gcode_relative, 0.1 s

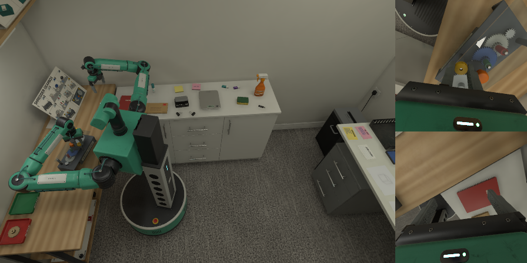R 457 -463 214, 1 0 -100, -8 -100 0, 110. L 397 14 139, 0 0 -100, 86 51 0, 26. Base. Camera -552 720 1406, 13 -60 -79, -98 -20 0

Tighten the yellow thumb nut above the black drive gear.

T2 G91 G1 X0.0 Y0.0 Z0.0 A0.0 B0.1 C-0.3 S35.9
